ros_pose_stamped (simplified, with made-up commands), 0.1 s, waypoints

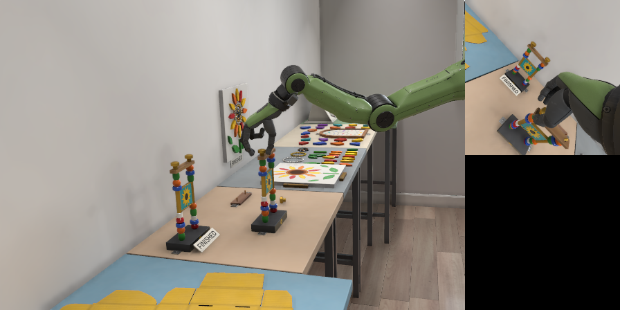R 621 -561 247, -8 -7 -99, 65 -76 0, 31, tips 16 24 125, 24 70 125, 6 70 126, -10 40 66. Base. Camera 1554 458 554, -62 -76 -22, -76 64 -6
pose: {position: {x: 0.6213, y: -0.5607, z: 0.2466}, orientation: {x: 0.936, y: 0.349, z: -0.050, w: 0.019}}
gripper: {position: 0.0313}
thumb: {thumb_x: 0.0159, thumb_y: 0.0240, thumb_z: 0.1246}
index: {index_x: 0.0235, index_y: 0.0701, index_z: 0.1251}
middle: {middle_x: 0.0061, middle_y: 0.0705, middle_z: 0.1255}
ring: {ring_x: -0.0098, ring_y: 0.0398, ring_z: 0.0656}
base: {forward: 0.0000, left: 0.0000, turn_left: 0.000}

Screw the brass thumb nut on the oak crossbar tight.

pose: {position: {x: 0.6132, y: -0.5628, z: 0.2461}, orientation: {x: 0.894, y: 0.429, z: -0.114, w: 0.054}}
gripper: {position: 0.0316}
thumb: {thumb_x: 0.0149, thumb_y: 0.0231, thumb_z: 0.1246}
index: {index_x: 0.0237, index_y: 0.0693, index_z: 0.1252}
middle: {middle_x: 0.0061, middle_y: 0.0690, middle_z: 0.1254}
ring: {ring_x: -0.0098, ring_y: 0.0398, ring_z: 0.0657}
base: {forward: -0.0001, left: 0.0000, turn_left: 0.000}
